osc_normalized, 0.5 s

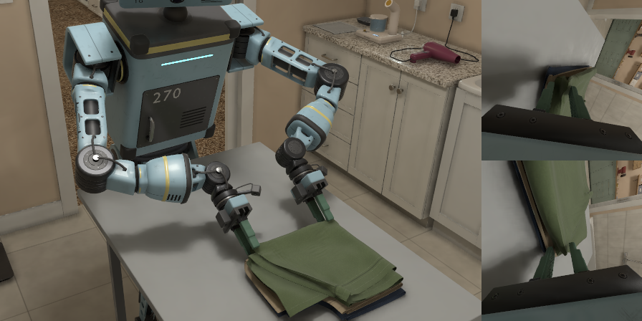R 611 -93 860, 85 -2 -53, 53 -1 85, 30. L 623 143 862, 79 -1 -62, 62 -2 79, 30. Base. Camera 1517 -771 1723, -72 51 -48, 57 82 2

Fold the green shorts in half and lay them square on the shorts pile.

[-0.185, 0.010, 0.049, -0.002, 0.053, 0.002, 0.23, -0.187, 0.008, 0.042, -0.007, 0.043, -0.004, 0.23, 0.000, 0.000, 0.000]
